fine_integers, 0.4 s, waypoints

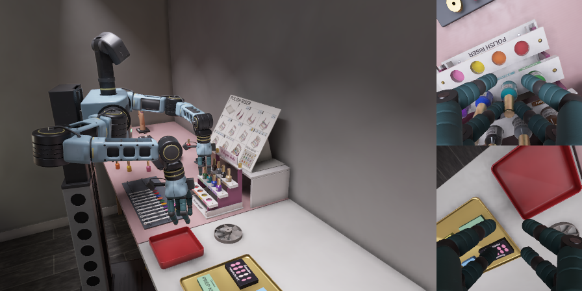R 265 -505 940, 12 -4 -99, 34 94 0, 28, tips 19 -22 131, 19 22 131, -19 22 131, -19 -22 131. L 419 -119 908, 0 0 -100, 20 98 0, 26, tips 18 21 131, 19 -21 131, -19 -13 132, -19 13 131. Base. Camera 165 -1324 1458, 24 91 -33, 97 -26 -1
26471,-50483,93983,5169,29743,-328,2777,1879,-2198,13136,1857,2199,13135,-1857,2156,13105,-1857,-2204,13115,41935,-11943,90807,3212,31210,47,2556,1838,2062,13105,1857,-2114,13118,-1857,-1281,13153,-1857,1267,13148,0,0,0

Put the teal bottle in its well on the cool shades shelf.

26471,-50490,93978,5168,29745,-347,2778,1879,-2222,13138,1857,2229,13138,-1857,2180,13162,-1857,-2149,13161,41936,-11945,90241,3210,31202,36,2511,1838,2021,13105,1857,-2068,13122,-1857,-1277,13242,-1857,1257,13236,7,-3,0
